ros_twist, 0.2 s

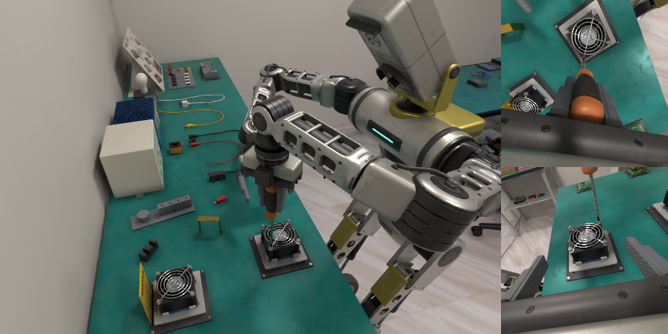R 382 -81 125, 11 92 -38, 99 -12 0, 110. L 433 52 220, 0 0 -100, -61 79 0, 29. Base. Camera 649 517 694, -28 -76 -59, -93 37 -3

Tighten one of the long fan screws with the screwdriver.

right_twist: {linear: {x: 0.000, y: 0.000, z: 0.000}, angular: {x: 0.00, y: 0.00, z: 0.00}}
right_gripper: {position: 0.110}
left_twist: {linear: {x: 0.007, y: 0.004, z: 0.000}, angular: {x: 0.01, y: 0.00, z: -2.12}}
left_gripper: {position: 0.000}
cmd_vel: {linear: {x: 0.000, y: 0.000}, angular: {z: 0.00}}
